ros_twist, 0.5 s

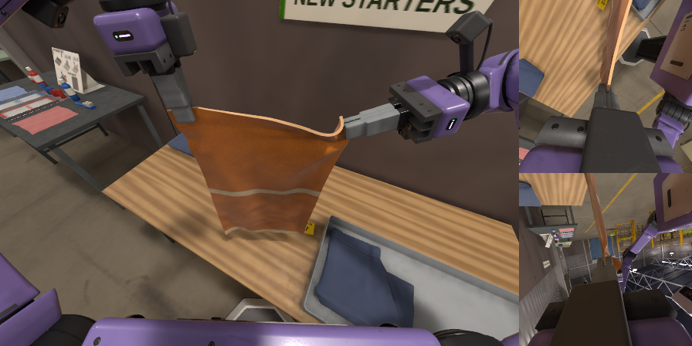R 381 -145 566, -1 93 -37, -100 -1 0, 3. L 379 127 590, 0 -9 -100, -100 0 0, 3. Base. Camera 129 2 735, 66 2 -75, 3 -100 0

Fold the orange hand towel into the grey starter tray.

right_twist: {linear: {x: 0.001, y: 0.001, z: 0.000}, angular: {x: 0.00, y: 0.00, z: 0.00}}
right_gripper: {position: 0.000}
left_twist: {linear: {x: 0.000, y: 0.000, z: 0.000}, angular: {x: 0.00, y: 0.00, z: 0.00}}
left_gripper: {position: 0.000}
cmd_vel: {linear: {x: -0.086, y: -0.013}, angular: {z: 0.647}}
